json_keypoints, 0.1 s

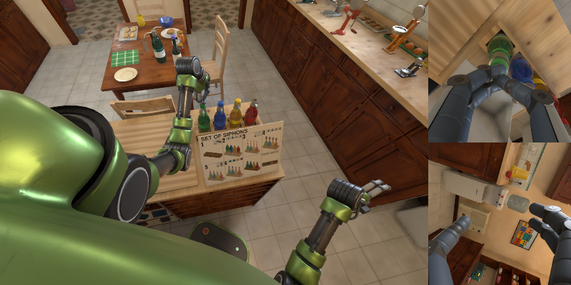R 512 -438 250, 64 -73 -24, 42 7 91, 80, tips 0 -49 145, 12 47 146, -12 48 146. L 630 365 279, -3 1 -100, 98 -18 -3, 0, tips 0 0 141, 12 0 144, -12 1 144. Base. Camera 95 31 885, 47 24 -85, 45 -89 0
{"right": {"points": [435.1, -350.3, 278.1, 491.1, -441.6, 204.3, 532.8, -434.5, 294.9], "thumb": [0.0, -49.4, 145.3], "index": [11.5, 47.4, 146.1], "middle": [-11.5, 48.0, 146.5]}, "left": {"points": [633.2, 364.5, 398.9, 639.8, 363.5, 278.6, 620.2, 367.1, 279.2], "thumb": [0.0, -0.3, 140.9], "index": [11.5, -0.2, 143.5], "middle": [-11.5, 0.9, 143.9]}, "base": [0.0, 0.0, 0.000]}

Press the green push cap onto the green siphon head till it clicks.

{"right": {"points": [435.7, -350.3, 277.6, 491.5, -441.4, 203.4, 533.5, -434.4, 294.4], "thumb": [0.0, -50.0, 145.3], "index": [11.5, 47.8, 146.1], "middle": [-11.5, 48.7, 146.3]}, "left": {"points": [634.4, 364.8, 393.1, 640.7, 363.7, 272.9, 621.1, 367.4, 273.5], "thumb": [0.0, -19.2, 128.8], "index": [11.5, 14.8, 135.1], "middle": [-11.5, 17.4, 134.6]}, "base": [-0.1, 0.0, 0.000]}
